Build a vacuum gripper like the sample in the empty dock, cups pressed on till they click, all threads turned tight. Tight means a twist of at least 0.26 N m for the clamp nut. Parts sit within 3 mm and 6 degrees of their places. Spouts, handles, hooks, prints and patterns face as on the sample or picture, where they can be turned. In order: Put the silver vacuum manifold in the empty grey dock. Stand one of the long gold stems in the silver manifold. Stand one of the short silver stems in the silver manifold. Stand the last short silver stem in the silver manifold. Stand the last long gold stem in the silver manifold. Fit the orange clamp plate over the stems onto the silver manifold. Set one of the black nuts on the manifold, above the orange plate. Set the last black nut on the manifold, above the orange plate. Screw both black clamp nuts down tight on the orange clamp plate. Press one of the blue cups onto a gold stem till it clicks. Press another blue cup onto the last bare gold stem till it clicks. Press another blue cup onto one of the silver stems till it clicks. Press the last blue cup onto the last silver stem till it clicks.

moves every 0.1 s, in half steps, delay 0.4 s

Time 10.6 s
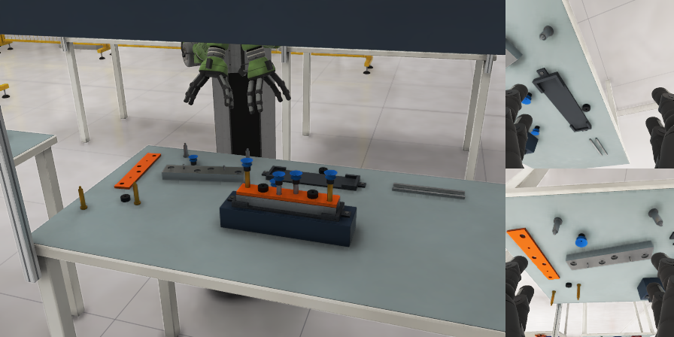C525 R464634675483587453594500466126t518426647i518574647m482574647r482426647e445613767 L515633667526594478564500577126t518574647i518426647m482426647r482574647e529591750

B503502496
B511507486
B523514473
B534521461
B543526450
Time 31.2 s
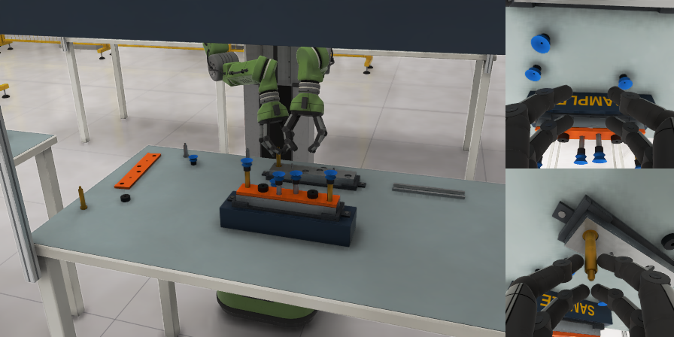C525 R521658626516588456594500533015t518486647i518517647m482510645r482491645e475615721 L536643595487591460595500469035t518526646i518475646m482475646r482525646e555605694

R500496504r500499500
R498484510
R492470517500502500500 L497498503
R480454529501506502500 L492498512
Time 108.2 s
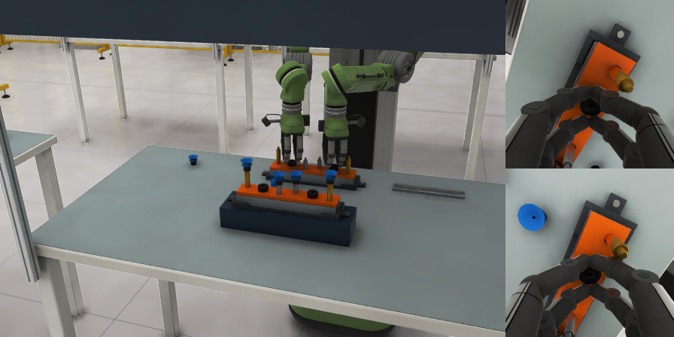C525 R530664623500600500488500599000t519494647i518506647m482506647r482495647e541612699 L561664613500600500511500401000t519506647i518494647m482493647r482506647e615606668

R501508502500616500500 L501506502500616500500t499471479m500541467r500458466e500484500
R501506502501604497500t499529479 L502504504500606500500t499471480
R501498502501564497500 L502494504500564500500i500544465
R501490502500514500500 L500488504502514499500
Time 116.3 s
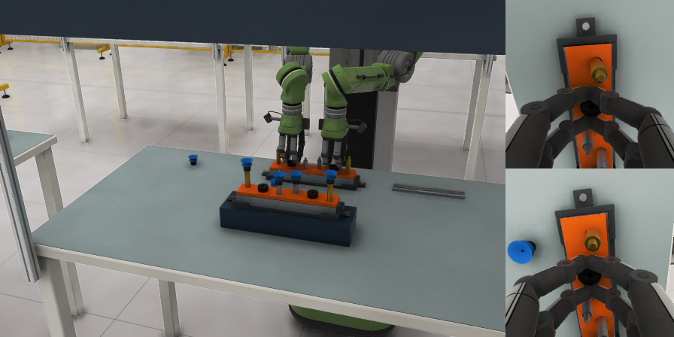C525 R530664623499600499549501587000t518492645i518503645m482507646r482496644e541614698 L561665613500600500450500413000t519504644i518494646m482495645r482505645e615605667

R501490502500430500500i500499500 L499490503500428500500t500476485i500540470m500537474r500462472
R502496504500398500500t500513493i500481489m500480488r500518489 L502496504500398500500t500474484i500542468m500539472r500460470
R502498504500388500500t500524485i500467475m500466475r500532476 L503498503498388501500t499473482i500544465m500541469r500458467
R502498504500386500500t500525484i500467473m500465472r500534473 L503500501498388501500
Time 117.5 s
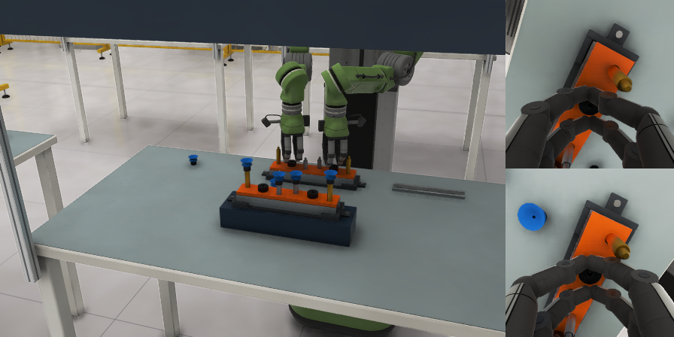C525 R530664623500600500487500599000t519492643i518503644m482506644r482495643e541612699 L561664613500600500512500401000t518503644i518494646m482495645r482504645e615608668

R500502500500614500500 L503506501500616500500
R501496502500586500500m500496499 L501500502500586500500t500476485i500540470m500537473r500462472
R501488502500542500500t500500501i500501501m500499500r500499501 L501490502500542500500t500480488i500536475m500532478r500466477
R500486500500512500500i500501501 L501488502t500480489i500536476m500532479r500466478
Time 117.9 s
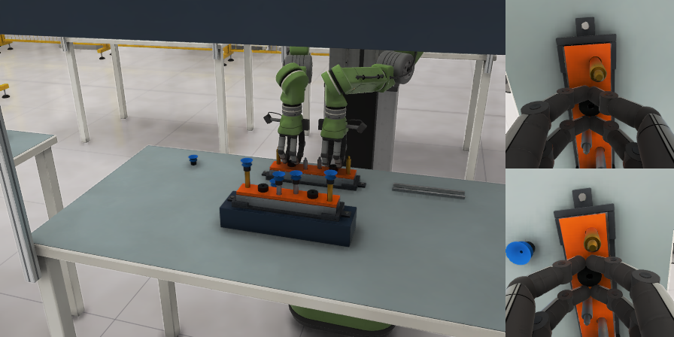C525 R530665623500600500550501587000t518489644i518504644m482507645r482493643e541614699 L561665613500600500450500413000t519503644i518494646m482495645r482505646e615606667

R501490502 Lt500479488i500537475m500533478r500465477
Rt500505498i500493497m500493497r500507497 Lt500478487i500538474m500534477r500464475
Rt500506497i500491496m500491496r500508496 L502498504t500477486i500539473m500535476r500463474
Rt500507497i500490496m500490496r500509496 Lt500476485i500540471m500536474r500462472
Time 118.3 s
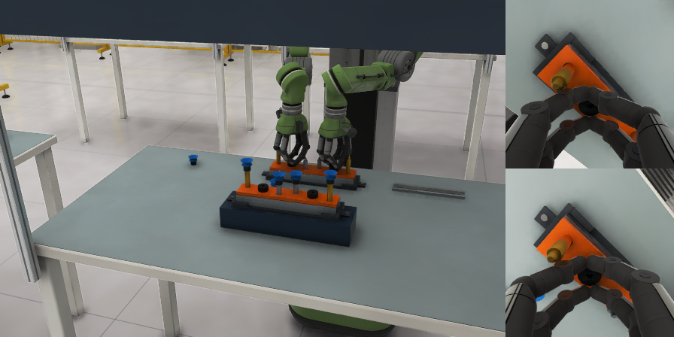C525 R530664623500600500590501544000t518490644i518504644m482507644r482493643e541616698 L561664613500600500410500456000t519503644i518494647m482495645r482505646e615605668

Rt501500500i500500501m500500501r500499500 Li500541469m500537473
Rr500499501 Lt500475484i500542468m500538472r500461470
Rt500499500 Lt500479486i500537473m500534477r500465475
Rt500502499i500498498m500498498r500502499 Lt500485491i500529482m500525485r500473483
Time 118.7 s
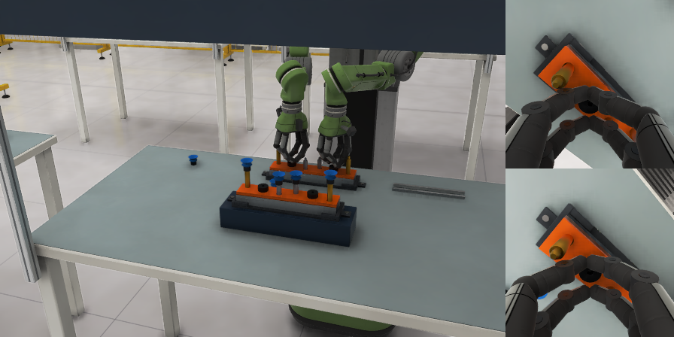C525 R530663623500600500590500543000t518491644i518504645m482506644r482494643e541615698 L561663613500600500410500457000t519503644i518494647m482495645r482504646e615604668

Rt500512494i500484490m500484490r500516491 Lt500492495i500520489m500516491r500483490
Ri500483489m500483489r500518490 Lt500499499i500509495m500506497r500493496
Rt500506497i500491496m500492496r500509496 Lt500502500i500504498m500501499r500498498
Rt500499500i500502501m500502501r500499501 Lt500502500
Rt500498500r500498501
Rm500501501 Lm500502499
hold
Rt500514494i500482489m500481490r500519490
Rt500520490i500474483m500473483r500527484 Lt500499499
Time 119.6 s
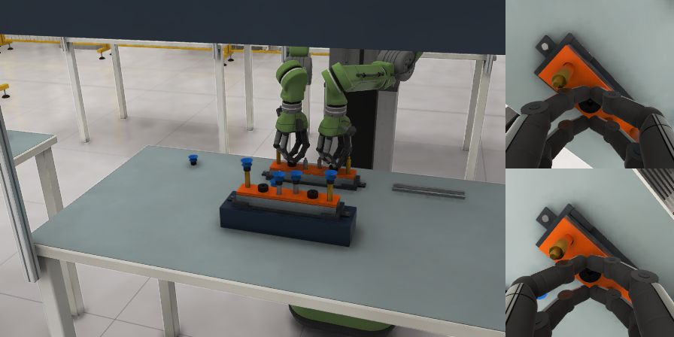C525 R530663623500600500590500543000t519490644i518505645m482507644r482493644e541615698 L561663613500600500410500457000t519507645i518494647m482493646r482506646e615604668

Ri500475483m500474483r500526484
Rt500510495i500484491m500483491r500516492
R501500502500480500500t500503498i500494497m500493497r500506497 L501498502500480500500t500498500
R501500502500436500500t500497501i500502501m500501501r500498501 L501498502500436500500
R501498502500402500500m500501501r500498501 L501498502500402500500i500504498
R500496500500388500500i500501501 L503498501500390500500
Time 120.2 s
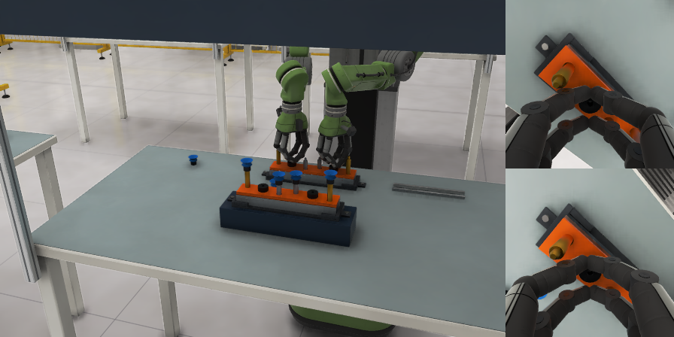C525 R530663623500600500590500543000t519493643i518503644m482505644r482495643e541615698 L561663613500600500410500457000t519507645i518494647m482493646r482506646e615604668

R501498502500386500500t500504498i500495497m500494497r500506497 L501498502500386500500m500503499
R501500502500388500500t500517491i500477486m500478485r500522486 L501500502500386500500
R501504502500408500500t500525485i500466474m500467474r500533475 L501504502500408500500
R502512504498452501500t500518489i500474482m500474481r500525482 L503512501500452500500
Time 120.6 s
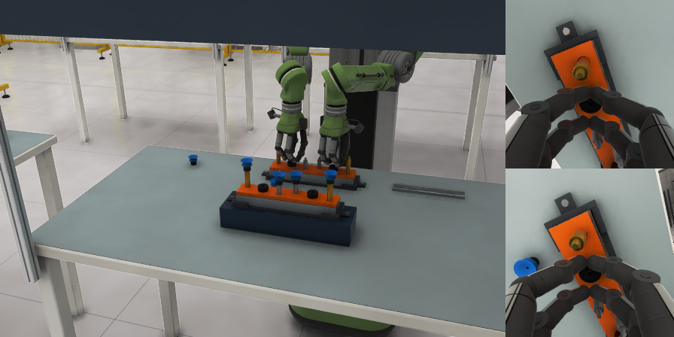C525 R530663623500600500557500582000t519490644i518505645m482507645r482492644e541614698 L561663613500600500442500418000t519507645i518494647m482493646r482506646e615606668

R501514502498508501500t500511494i500483490m500484490r500516491 L503514501500508500500
R503510501500564500500t500504498i500492496m500493497r500507497 L503508501500564500500
R503508501500600500500t500496501i500502502m500502503r500497503 L503504501500600500500t500489494i500518490m500517491r500483491
R503508501500614500500i500503502m500503503 L501502502500612500500t500478487i500532478m500531480r500468479
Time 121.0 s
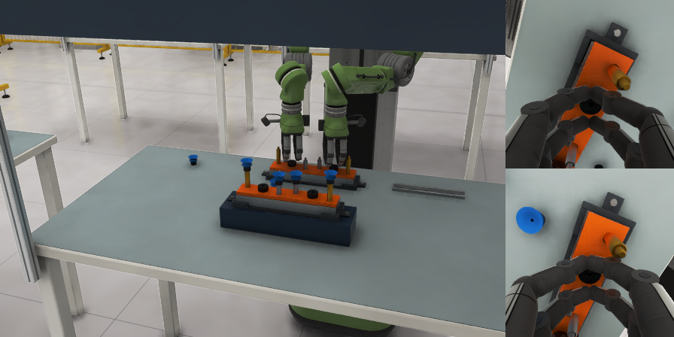C525 R530664623500600500489500599000t519493643i518503643m482504643r482495642e541612698 L561664613500600500511500401000t519507645i518494647m482493646r482506646e615608667

R501510502502616499500t500497501 L501502502500612500500t499471480i500542465m500540468r500458466
R501508502502616499500t500504498i500495497m500498500r500506497 L500502500500614500500t499473482i500540467m500539469r500458467
R501496502500594500500t500517492i500477486m500478487r500524486 L501496502500592500500t499474483i500540468
R501486502500550500500t500527483i500465472m500463472r500536473 L502488504500548500500i500541467m500537471r500459468
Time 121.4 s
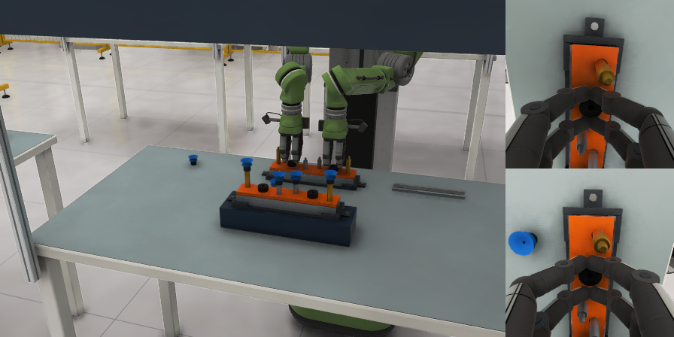C525 R530664623500600499537501593000t519490644i518504645m482505642r482492644e541613699 L561665613500600500462500408000t519506644i518495646m482495645r482506645e615608667

R501482502500494500500t500522487i500470477m500467477r500530479 L501484502500494500500t500476485i500540469m500535474r500460470
R501488502501438502500t499514492i500478486m500476486r500521487 L501488502498438501500t500482490i500534477m500529482r500466479
R501496502501400502500t499507496i500488493m500485493r500512494 L501494502498400501500t500485493i500530482m500524487r500471483
R501498502500388500500t500500499i500497498m500495498r500503499 L501498502500388500500t499482490i500534477m500529482r500466479
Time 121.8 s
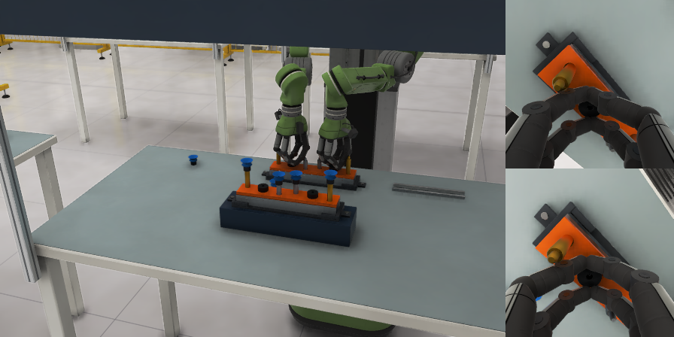C525 R530665623500600500589500545000t519492643i518503644m482506643r482496642e541616699 L561665613500600500411500455000t519501643i518495646m482498643r482505645e615606667

R501500502500388500500t500496501i500504502m500502501r500496502 L500498500500388500500t499478487i500538472m500533477r500463474
R501498502500388500500 L501500502500388500500t500475484i500542468m500537473r500459470
R503502501500408500500 L501502502500408500500t500473482i500545463m500540469r500457465
R503512501500452500500t500510496i500486493m500485493r500515493 L501512502500450500500
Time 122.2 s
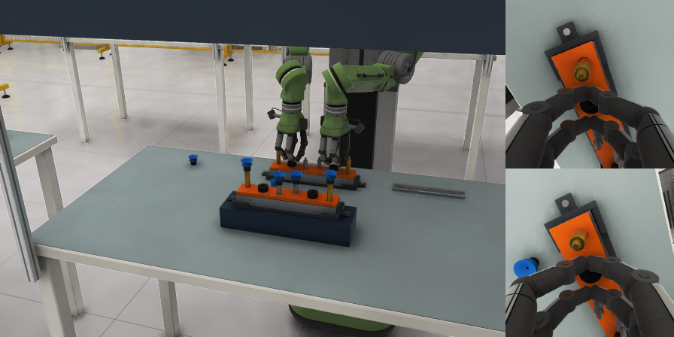C525 R530663623500600500557500582000t518492643i518503643m482506644r482495642e541614698 L561663613500600500443500418000t519503644i518494647m482496645r482506646e616607668

R501516502498506501500t500523488i500470479m500469479r500531480 L501516502500506500500t499479486i500539471m500534476r500462472
R501508502498562501500t500528482i500464469m500462469r500537470 L501510502500564500500t499485490i500531479m500525483r500470480
R501506502500600500500t500521487i500471478m500469477r500531478 L503506503500600500500t500492495i500522487m500517491r500479488
R501504502499614498500t500514492i500479487m500478486r500522486 L503506501500614500500t500484490i500533478m500527482r500468479e500486500
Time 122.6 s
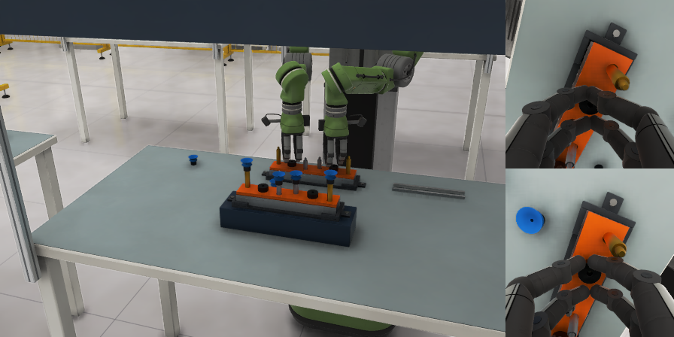C525 R530664623500600500489500599001t518489644i518506645m482507644r482492644e541612699 L561663613500600500510500401000t519502644i518494648m482497644r482505646e615609667

R500502500499616498500t500507496i500488493m500486492r500513493 L502506499500616500500t500475482i500544463m500538469r500457464
R500504500500616500500t500500499i500498500m500496499r500503499 L501504502500616500500
R501498502500594500500t500495502i500505503m500502502r500496502 L501500502499594498500r500457465
R501490502500550500500 L501490502500552500500t499476484m500537471
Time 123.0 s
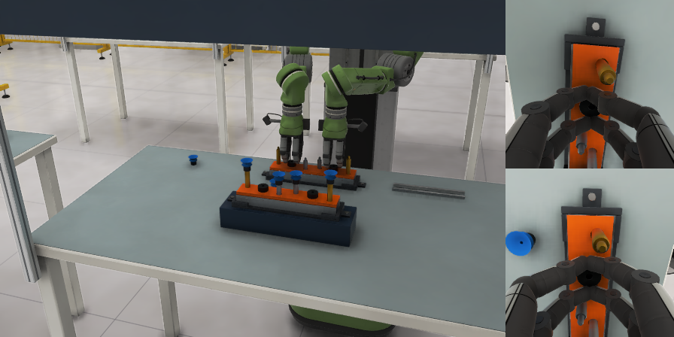C525 R530665623500600500537500593000t519493642i518502643m482505643r482495642e541614699 L561665613500600500463499407000t519502643i518493647m482496645r482506647e615609668

R501486502500496500500i500504502r500498501 L501484502500496500500i500545463
R501488502500438500500t500510496i500486493m500485492r500515493 L501488502500438500500t499477486i500544466m500536474r500459468
R502494504500402500500t500523487i500469478m500469478r500531480 L501494502500402500500t500482490i500537474m500529481r500465476
R501498502500390500500t500528482i500463469m500462469r500537470 L502498504500388500500t500479487i500541470m500533477r500461471
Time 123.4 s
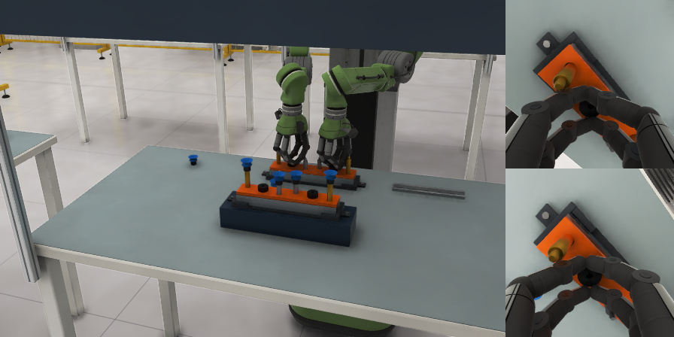C525 R530665623500600499589500546000t519489644i518504644m482507644r482493644e541615699 L561665613500600500411500455000t519501642i518493647m482498643r482505646e615606668

R501500502500388500500t500521487i500471478m500469477r500530478 L501498502500388500500t500476484i500544465m500536473r500457466
R501498502500386500500t500514492i500480486m500477485r500522486 L501500502500388500500t499475483i500546463m500538471r500455464
R501504502501408502500t500507496i500488493m500486492r500513493 L502504499500408500500
R501512502500452500500t500500499i500498499m500496498r500503499 L501512502500452500500
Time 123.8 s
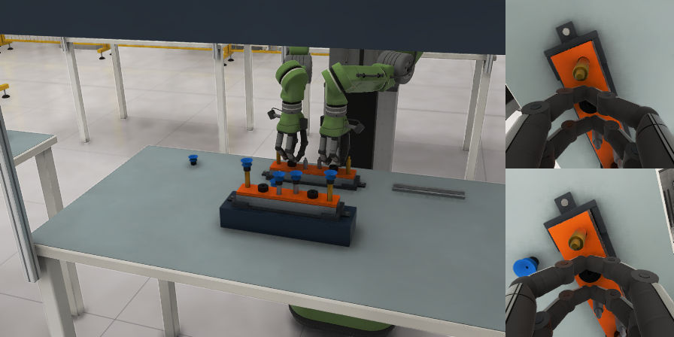C525 R530663623500600500557500582000t519492643i518502643m482505643r482495643e541614699 L561663613500600500442500418000t519501643i518493648m482498643r482506647e615606668

R501514502500506500500t500495502i500505503m500502502r500496502 L501514502500506500500t500480487i500540470m500531478r500461471
R501510502498564501500 L502510504500562500500t500487491i500532479m500523485r500469479
R501508502500600500500r500496503 L503506503500600500500t500493496i500523487m500514492r500478487
R501506502500614500500t500511495i500486492m500484491r500508496 L503504501500614500500t500500499i500513493m500505497r500488493
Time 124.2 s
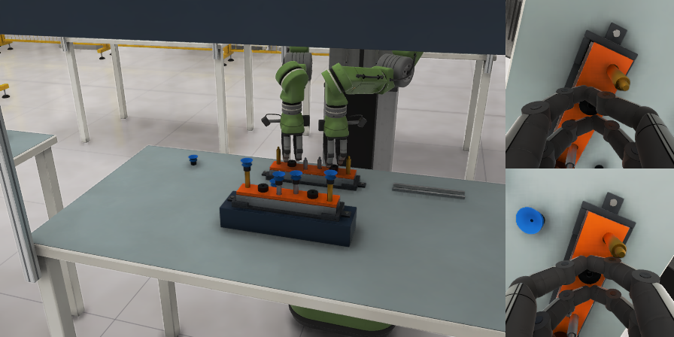C525 R530664623500600500489500599000t519492643i518503643m482505643r482495642e541612699 L561664613500600500510500401000t518500643i518493648m482498643r482506647e615609667

R500502500500616500500t500523487i500469478m500468477r500527482 L502504499500616500500t500491494i500525485m500516490r500475485
R500502500500614500500t500529482i500462469m500462468r500534472 L502504499500616500500t500487492i500530481m500522487r500471481
R498496501500594500500t500526485i500463471m500462470r500534475e499508498 L501500502499594498500t500485493i500531481m500523487r500470481e500482500
R498486501500550500500t500526485m500461470 L501490502499552498500t499485492i500532480m500524486r500468480
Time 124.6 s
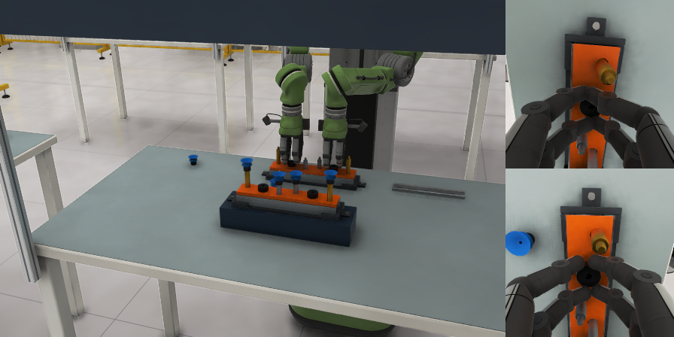C525 R530665623500600500537500593002t519488644i518506645m482508646r482494643e541613699 L561665613500600500463500407000t519502643i518493648m482498643r482507647e615609667

R500482500500516500500i500462471m500460470r500534476 L501484502t499484492i500533479m500525485r500467479
Rt500526484 Lt499483491i500535477m500526484r500466478
Ri500460470m500459470r500535476 Lt500483490i500536476m500527483r500465477
Rt500526484i500460469r500536475 Lt500482490i500538475m500529483r500463476
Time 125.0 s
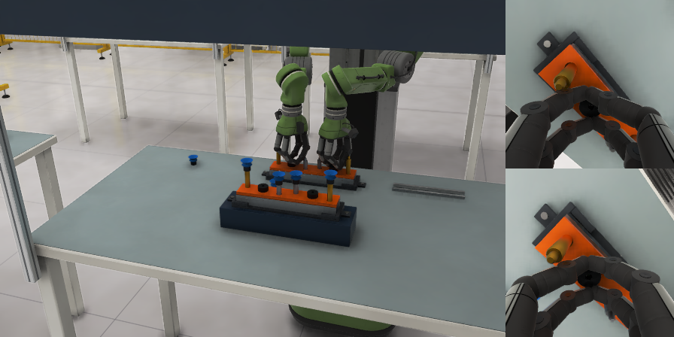C525 R530665623500600500589500546000t519494642i518503643m482506643r482498640e541615699 L561665613500600500411500454000t519501643i518493647m482498643r482507647e615606667

Rm500458468r500536474 Lt500481489i500539473m500530481r500462474
Rm500457467r500536473 Lt500480488i500540472m500530480r500461473
R501500502500494500500t500524484i500462471m500459469r500534475 L500498500501496502500i500541470m500531478r500460471
R501498502500458500500t500518489i500469479m500467478r500526483 L500498500500458500500t500482488i500538473m500529480r500462473
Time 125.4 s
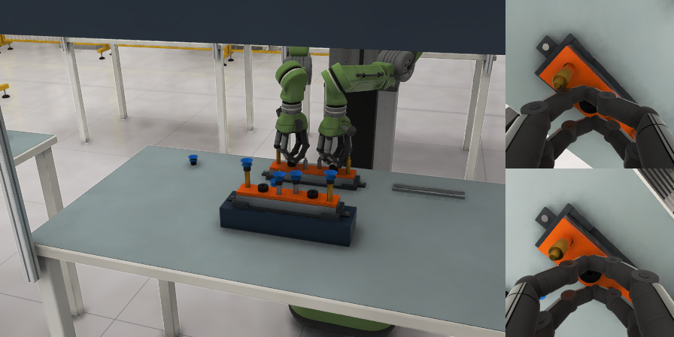C525 R530663623500600500590500543000t519495643i518504645m482506645r482498642e541615698 L561663613500600500410500457000t519501643i518492647m482498643r482507647e615605668

R501498502500416500500t500512494i500478487m500475486r500518490 L501498502500416500500t500488492i500530481m500520487r500470481
R501498502501394502500t500505497i500487493m500485492r500509495 L502500504498394501500t500495497i500521489m500511494r500480489
R501498502501388502500t500498500i500497499m500495497r500499500 L502500504500388500500t500502500i500510495m500501499r500490495
R501500502500386500500t500497500i500500501m500497498r500497501 L501498502500386500500t500505501i500506497m500497500r500495497
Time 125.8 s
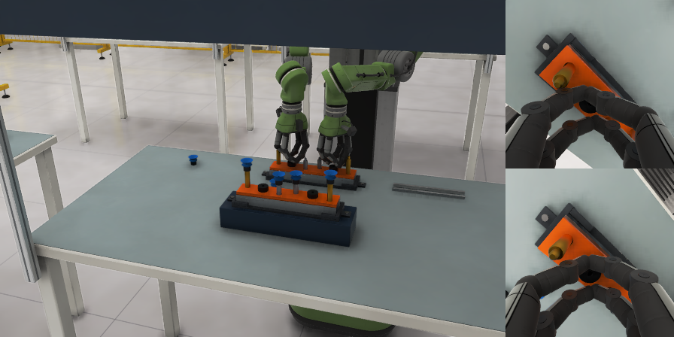C525 R530663623500600500588500548000t519495643i518504645m482507646r482498643e541615698 L561663613500600500412500453000t519500643i518492648m482499643r482507647e615605668

R501502502500392500500i500501500m500498499 L502500499500392500500i500505497m500498500
R501508502500430500500i500499500 L500508500500430500500i500504498r500496497
R501516502498478501500t500510495i500485491m500484491r500515492 L500516500500478500500
R501512502500536500500t500521487i500470478m500469477r500530479 L501516502500536500500r500498499
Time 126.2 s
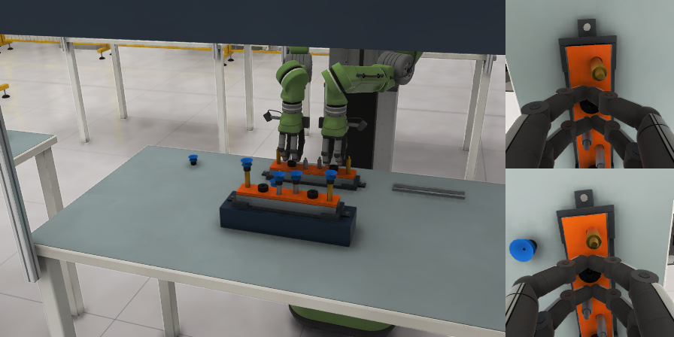C525 R530663623500600500529500596000t519492644i518504645m482507646r482495644e541613698 L561663613500600500470500404000t519504644i518493648m482496644r482507647e615607668

R501504502500584500500t500525483i500465471m500464470r500535472 L503506501500584500500
R500502500500610500500t500524485i500467474m500467474r500532476 L503504501500608500500t500496499i500510496m500507497r500492497
R500502500500614500500t500525484i500466472m500463470r500535473 L502504499500616500500t500495499i500511495m500509497r500490496
R500502500500614500500i500465472 L502504499500616500500t500494498i500513494m500511496r500488495
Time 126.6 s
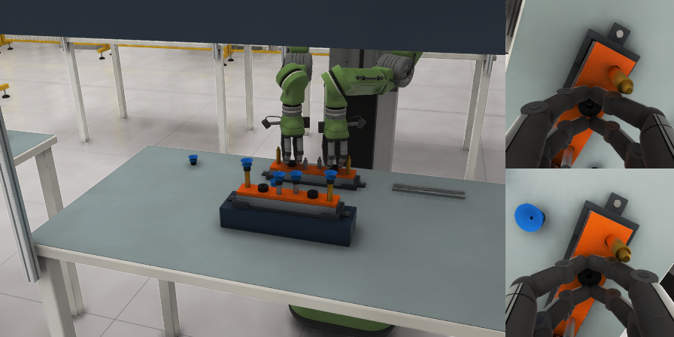C525 R530665623500600500492500600000t519492643i518503644m482503644r482496643e541612699 L561665613500600500508500400000t519506644i518493647m482493645r482506645e615609667

R498502501500610500500t499526485i500464472m500461471r500536474 L503504501500610500500t500493498i500515493m500512496r500487495
R498494501500574500500m500460470 L503496501500574500500t500492497i500517492m500514494r500485493
R500486500500524500500t499526484r500537473 L501488502500524500500t500492497i500518492m500515494r500483493
R500486500500464500500t500526484i500463471r500537473 L501488502500466500500t499491496i500519490m500515493r500482491
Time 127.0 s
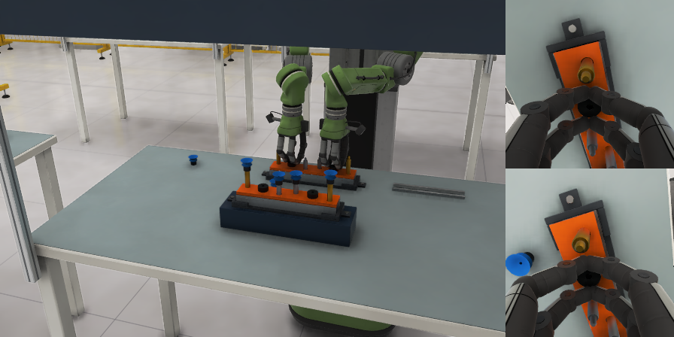C525 R530665623500600500564500577000t519494642i518501643m482504644r482497642e541614699 L561665613500600500436500423000t519505644i518493647m482494644r482506645e615607667

R501492502500416500500t500524486i500464474m500461472r500534477 L501492502499418498500t500497499i500511495m500508497r500490496
R502496504500394500500t500527483i500461469m500458467r500537472 L501496502500394500500t499500500i500506497m500503499r500495498
R502498504500388500500m500457466r500538471 L501498502500388500500r500496498
R501498502498386501500i500459468m500456466 L503498501500386500500i500505498m500503499
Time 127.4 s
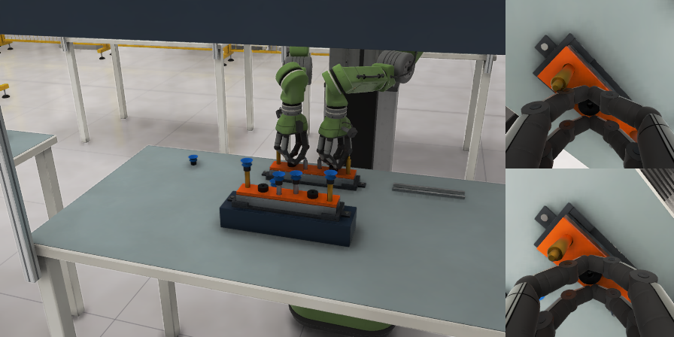C525 R530664623500600500588500548000t518495643i518503644m482506645r482497643e541615698 L561663613500600500412500452000t519504645i518494647m482495645r482505646e615606667

R501500502498392501500 L501500502500392500500t500499499
R501508502500430500500t500496503i500501502m500499501r500496504 L501508502500428500500
R501516502500478500500t500498502r500497503 L501516502500476500500i500505497
R501514502500536500500i500502501m500499500 L501512502500538500500
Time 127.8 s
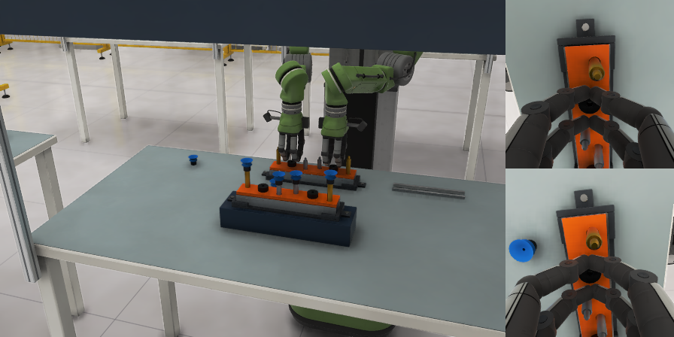C525 R530663623500600500529500596000t519495644i518504645m482506646r482498643e541613698 L561663613500600500470500404000t518506645i518494647m482494646r482506647e615608667

R502514504500584500500t500503500 L501506502500586500500
R502514504502610499500t500502498i500495497m500492496r500497501 L502504499500608500500t500489495i500520489m500517490r500481489
R501510502501616502500t499512493i500480489m500477487r500511493 L502502499500614500500t500481490i500531480m500528482r500469480
R501504502500616500500t499523485i500465476m500462473r500527480 L500502500500614500500t500482490i500529481m500529481r500469480
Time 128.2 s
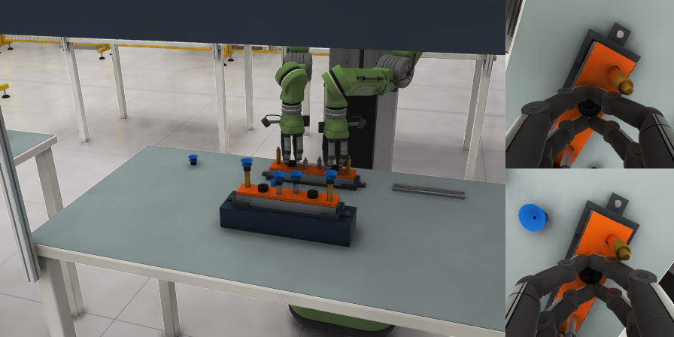C525 R530664623500600499492501600000t519491646i518505647m482510648r482499644e541612699 L561665613500600500508500400000t518506645i518494647m482494646r482506647e615610667

R501502502500610500500t500530480i500458466m500457466r500534472 L501500502500608500500t500482490i500530480m500527483r500470481
R499494503500574500500i500461468m500458466 L503492501498572501500t500482490i500532479m500528482r500469480
R499484503500526500500i500462469r500534473 L503486501498524501500t500481489i500533477m500529481r500467478
R500484500500466500500m500457466r500534474 L501484502500462500500i500535475m500530480r500465476
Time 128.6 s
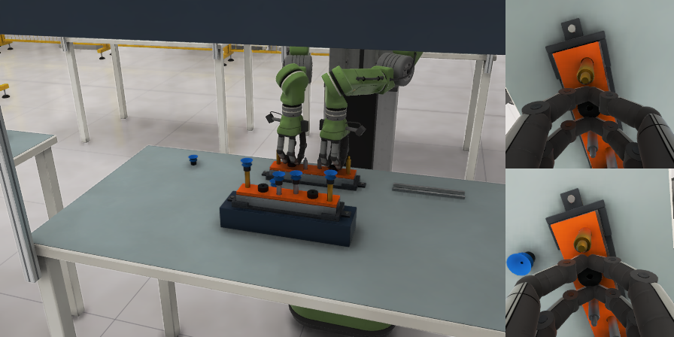C525 R530665623500600500564501577000t519494645i518502645m482506646r482499643e541614699 L561665613500600500435500424000t518503643i518496645m482497644r482504645e615608667

R501492502500416500500t499527483i500464472m500459469r500532477 L501490502500414500500t500479488i500537474m500532479r500464475
R502498504500392500500t499528482i500463471m500458468r500533476 L501498502500392500500t500478487i500538473m500533478r500462474
R501498502500388500500t499529481i500461468m500456465r500535474 L500498500500388500500t500477486i500540471m500534476r500461472
R501498502501388502500 L501498502500388500500t500477485i500541469m500535475r500460470
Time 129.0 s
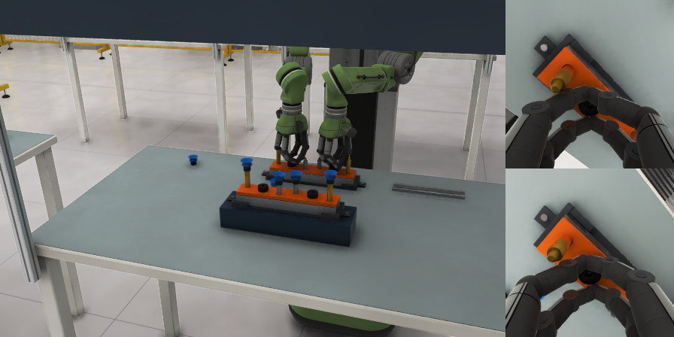C525 R530664623500600499588500548000t519494645i518501644m482506646r482499642e541615699 L561664613500600500412500453000t519502643i518495647m482497644r482505646e615607668

R501500502501392502500 L501500502500392500500t500477485i500543468m500536474r500459469
R501508502500428500500m500455464 L501508502500428500500t500479485i500540469m500534475r500461470
R501516502500478500500t500527482i500463471m500458467r500532476 L501516502500476500500t500485490i500533478m500526483r500469479
R501512502498538501500t500521487i500470479m500465476r500525483 L501512502500536500500t500492495i500524486m500517490r500478487
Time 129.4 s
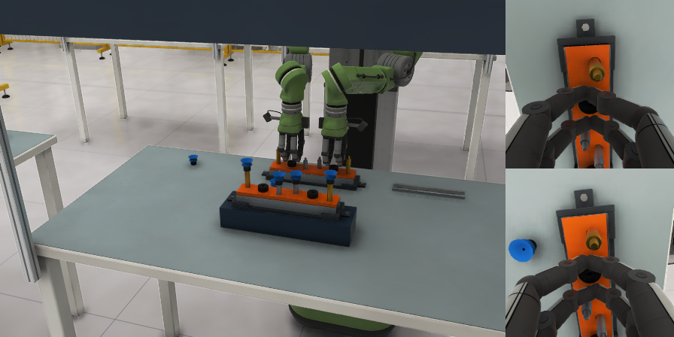C525 R530663623500600500529500596000t518493645i518502645m482507647r482500642e541613699 L561663613500600500470500405000t519501644i518493648m482497644r482506647e615608667

R501510502500586500500t500515492i500479487m500473484r500516491 L501508502500586500500t500499498i500513493m500507496r500488493
R501510502499608498500t500508495i500488493m500483491r500507496 L502508499500610500500t500503501i500504498m500499500r500496498
R501510502500614500500t500501498i500499499m500493496r500497501 L502506499500616500500t500498499i500511495m500505497r500490495
R501508502502616499500t500499499i500501500m500495497r500494502 L502502499500614500500t500485492i500528482m500521487r500475484
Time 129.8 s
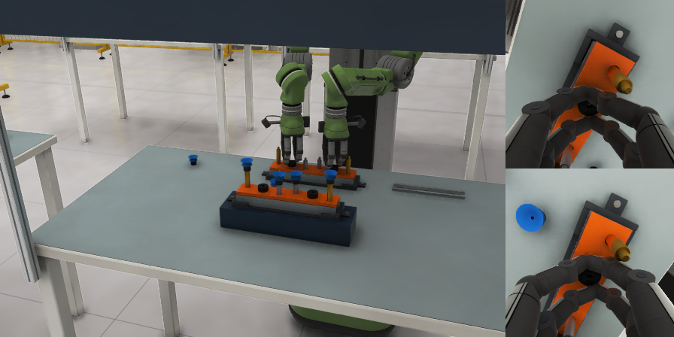C525 R530665623499600500492500600000t518493645i518502645m482508647r482500642e541612699 L561664613500600500508500400000t519502643i518493647m482497644r482506647e615610667

R500508500502612499500i500502501m500495498 L502502499500610500500t500475484i500540468m500534474r500462470
R500500500500574500500m500495498r500495502 L500494500500574500500t500475483i500541466m500537471r500459467
R501490502500530500500i500501501 L500484500
R501490502m500496498 L500484500i500542465
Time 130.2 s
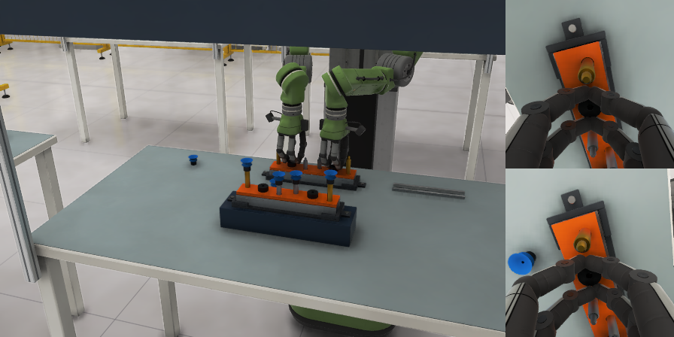C525 R530665623500600500563501577000t519490645i518502644m482509647r482499642e541614699 L561665613500600500436500423000t519503643i518495646m482497643r482505646e615609667

Rt500505498i500494497m500491496r500505498 Lt499477485
R502496504t500517491i500477486m500476485r500522487 Li500543464m500537472r500458466
Rt500527482i500465471m500464470r500535473 Li500544464r500457466
Rt500523485i500470476m500468475r500530477 Li500545463r500456465
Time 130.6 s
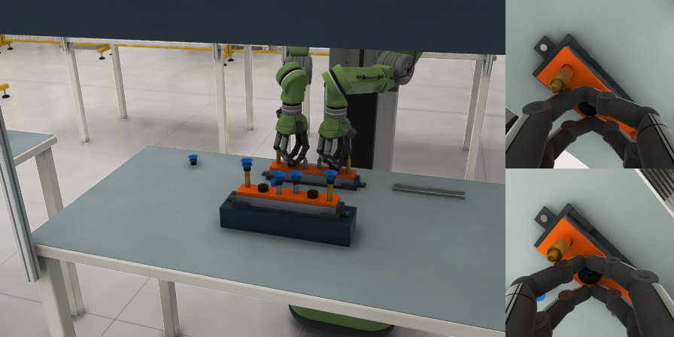C525 R530664623500600500590500544000t519489645i518504645m482507646r482493644e541615698 L561663612500600500410500457000t519500641i518495647m482498643r482505646e615607667

Rt500516490i500479485m500477484r500521486
Rt500509495i500488493m500486492r500512494 L501500502500502500500t500480487i500542466m500534475r500459468
Rt500501499i500497499m500495498r500502499 Lt500486492i500535476m500526483r500466477
Rt500496501i500504502m500502501r500495502 Lt500492496i500526484m500518490r500475485
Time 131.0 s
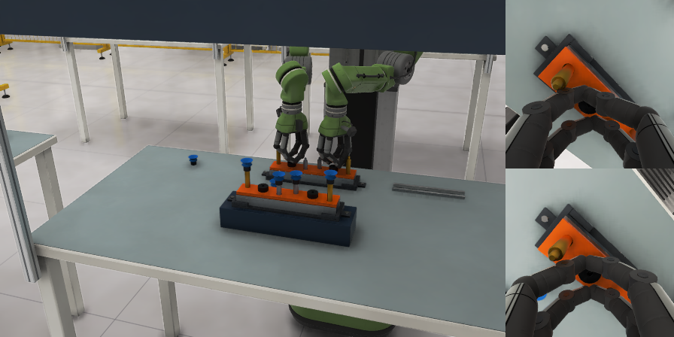C525 R530663623500600500590500544000t519492644i518501643m482504644r482495642e541615698 L561663613500600500410500457000t519499641i518493648m482498643r482506647e615607667

Rm500502501 Lt500499499i500517491m500508496r500484492
Lt500506502i500506497m500499501r500495498
Rt500512495i500485491m500484491r500516492 Lt500506502i500505498m500498501r500497498
Rt500524486i500469477m500468477r500532479 Lt500504501m500499500
